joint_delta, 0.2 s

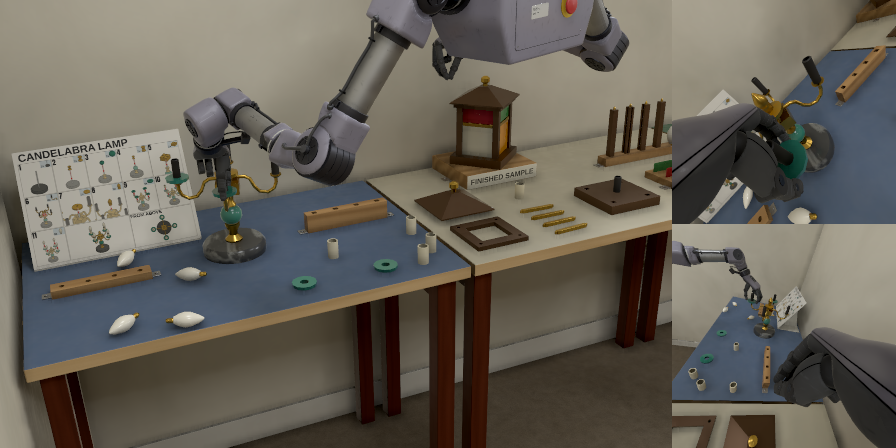R joints 4 47 129 83 -83 -6, 395 -256 376, -21 25 -94, 66 75 5, 0, tips 15 41 124, 21 52 125, 5 49 125, -12 41 60, -27 39 55. L joints 8 30 96 51 -71 -33, 506 383 212, 1 0 -100, -82 57 -1, 54, tips 15 -12 124, 24 -82 126, 5 -81 126, -12 -42 56, -28 -39 51. Torso joints 710. Base. Camera -943 1234 831, 71 -58 -40, -65 -76 -5

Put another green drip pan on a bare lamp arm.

R500499500499500500500t501504499i500498499m500500499r500500500l500500500 L484528560510482550510t500506500i501495500m500493500r500501503l500500502 B500500500
